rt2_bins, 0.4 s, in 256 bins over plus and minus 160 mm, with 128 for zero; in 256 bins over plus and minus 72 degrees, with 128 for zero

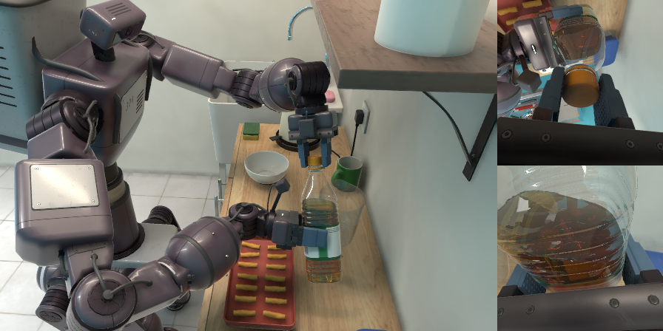R 680 -281 169, 100 -8 -3, -6 -90 43, 76. L 661 -214 315, 15 -41 -90, 92 -28 28, 36. Camera 566 -884 761, -6 82 -57, 100 8 0

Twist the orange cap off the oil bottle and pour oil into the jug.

0 128 128 128 128 128 128 76 128 130 131 127 129 130 254
